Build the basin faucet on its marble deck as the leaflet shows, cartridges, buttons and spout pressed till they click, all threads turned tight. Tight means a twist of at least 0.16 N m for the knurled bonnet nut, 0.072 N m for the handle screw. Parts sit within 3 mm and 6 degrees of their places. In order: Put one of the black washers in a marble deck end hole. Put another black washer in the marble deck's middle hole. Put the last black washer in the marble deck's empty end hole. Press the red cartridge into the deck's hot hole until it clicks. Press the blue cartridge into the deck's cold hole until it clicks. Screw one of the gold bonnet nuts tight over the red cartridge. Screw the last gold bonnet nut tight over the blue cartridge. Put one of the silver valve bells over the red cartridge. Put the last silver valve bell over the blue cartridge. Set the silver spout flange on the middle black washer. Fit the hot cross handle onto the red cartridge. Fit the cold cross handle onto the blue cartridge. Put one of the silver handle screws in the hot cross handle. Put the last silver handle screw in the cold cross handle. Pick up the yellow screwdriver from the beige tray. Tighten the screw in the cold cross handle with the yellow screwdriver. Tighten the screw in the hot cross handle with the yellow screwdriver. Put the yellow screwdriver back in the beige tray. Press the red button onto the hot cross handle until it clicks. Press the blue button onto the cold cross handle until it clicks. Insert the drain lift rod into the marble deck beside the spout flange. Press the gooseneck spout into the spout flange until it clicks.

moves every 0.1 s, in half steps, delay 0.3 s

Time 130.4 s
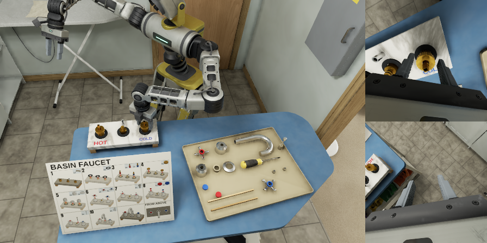C549 R362688499480588457410500543052e385650593 L468737440501600501593499463053e538676426

L500500500500394500500
L498500499500394500500
L500500500498394499500
L500500500498394499500
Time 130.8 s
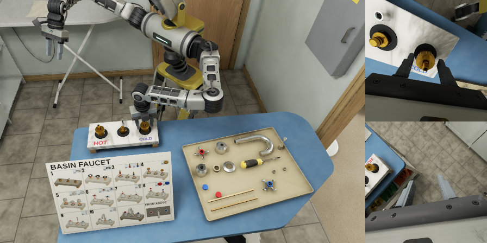C549 R362688499480588457410500543052e385650593 L469737440501600501591498541053e538676426

L499500502498394499500
L500500500498392499500e500498500
L500500500500394500500
L500500500500394500500
